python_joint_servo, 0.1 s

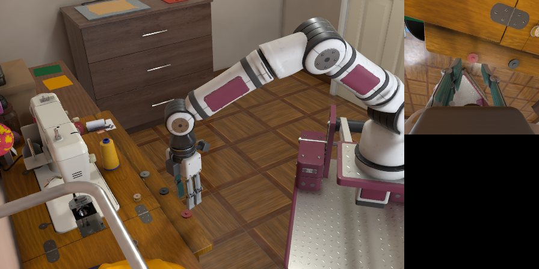R joints 45 46 -22 78 18 59 -39, 667 -524 70, -1 -1 -100, -51 -86 1, 42. Torso joints 254. Camera 1448 -226 795, -80 -25 -54, -27 96 -5
arm.servo_j([0.783, 0.801, -0.388, 1.366, 0.309, 1.033, -0.682])
arm.gripper.move(0.042)
torso.move(0.254)

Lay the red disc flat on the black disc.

arm.servo_j([0.785, 0.807, -0.386, 1.368, 0.310, 1.026, -0.683])
